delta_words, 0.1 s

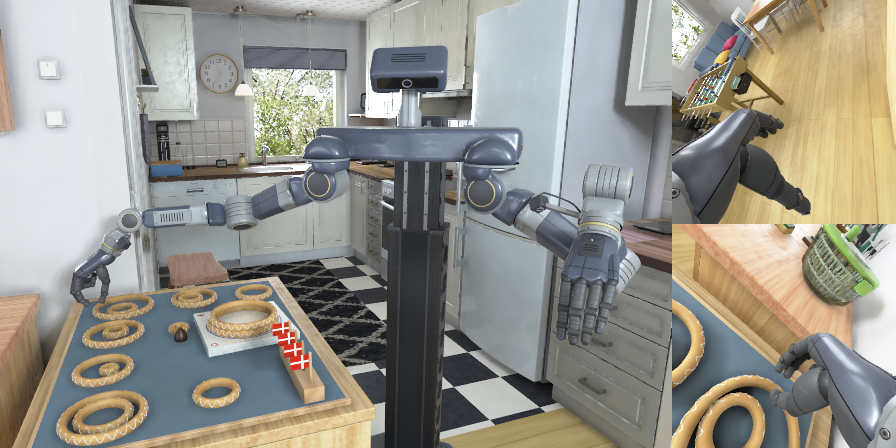R -659 495 1255, 0 100 0, -89 0 -46, 23, tips 15 28 125, 23 65 125, 6 66 125, -10 40 66, -21 39 59. L 378 331 738, 0 100 0, 57 0 82, 96, tips 15 12 123, 21 -106 124, 4 -106 125, -13 -107 122, -28 -104 102. Base. Camera 547, 0 22 97, 100 1 0

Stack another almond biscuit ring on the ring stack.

R down 8 tipright 1t499499500i500500500m500500500l500500500 L right 0 B500500500
